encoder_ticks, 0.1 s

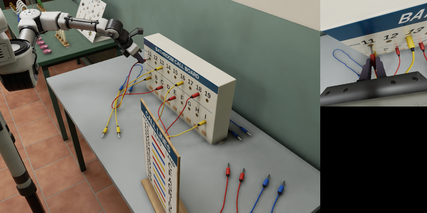R joints -70 99 90 117 -73 -64 -52, 786 86 214, 54 -1 -84, -2 -100 0, 14. Torso joints 687. Base. Camera 152 -1014 885, 44 66 -60, 82 -57 -2
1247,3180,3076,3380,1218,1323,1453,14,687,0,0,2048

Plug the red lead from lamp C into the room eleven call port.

1265,3180,3081,3355,1216,1329,1462,0,687,0,0,2048
